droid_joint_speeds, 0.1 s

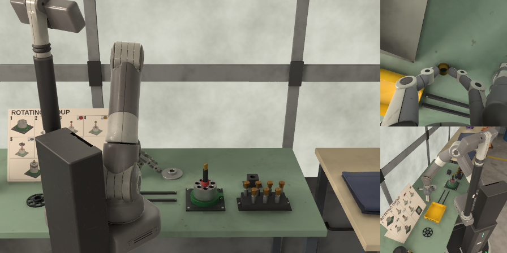R joints -41 29 13 119 -21 39 74, 343 369 26, 0 0 -100, 92 -38 0, 20, tips 0 -23 176, 30 124 157, 0 20 178, -30 124 157. Torso joints 760. Camera -634 -1078 1088, 61 66 -44, 74 -67 1

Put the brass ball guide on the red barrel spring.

[-0.01, -0.02, 0.01, 0.01, 0.00, 0.01, 0.01, 0.98, 0.000, 0.020, -0.004, 0.000, -0.017, 0.012, 0.000, -0.031, -0.010, 0.000, -0.014, 0.013, 0.000]
